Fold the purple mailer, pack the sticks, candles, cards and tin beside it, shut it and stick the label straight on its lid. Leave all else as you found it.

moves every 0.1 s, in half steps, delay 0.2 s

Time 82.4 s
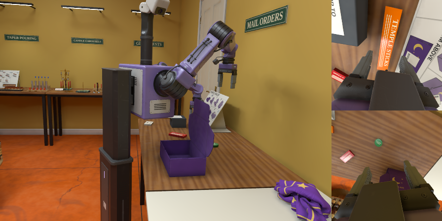C511 R588536612500600500561500421081e558471534 L562608724500600500599500513067e493518691

L499574501500498500496
L499550501501500499496
L501526501501500499496
L500514500501500499496
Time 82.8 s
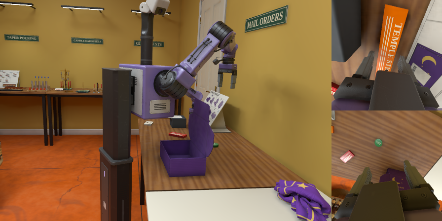C511 R588536612500600500561500421081e558471534 L561623725500600500599500513059e496528689

L500506500500500500496
L500502500500500500496
L500500500500500500496
L500500500500500500496
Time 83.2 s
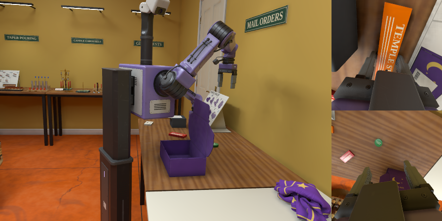C511 R588536612500600500561500421081e558471534 L561626725500600500599500513051e497531689

L500498500500500500496
L500498500500500500496
L500500500500500500496
L500500500
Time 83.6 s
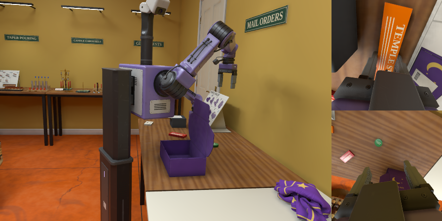C511 R588536612500600500561500421081e558471534 L561627725500600500599500513043e497531689

L500474500500500500496
L500428497500500500505
L497388486e470404521
L492370462e457386520
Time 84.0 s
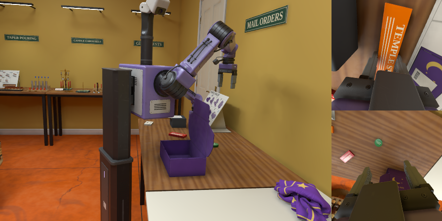C511 R588536612500600500561500421081e558471534 L561625725500600500599500513042e497531689

L475374441
L452386431
L424402432
L400420437e394398511
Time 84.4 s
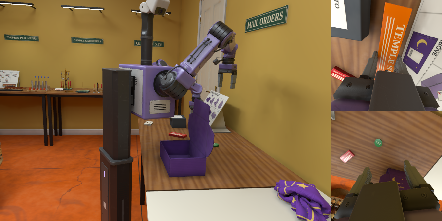C511 R588536612500600500561500421081e558472534 L559604719501600501599499513041e491513692

L385434439e384416510
L378444438e378430504
L390454441e390444498
L415466451
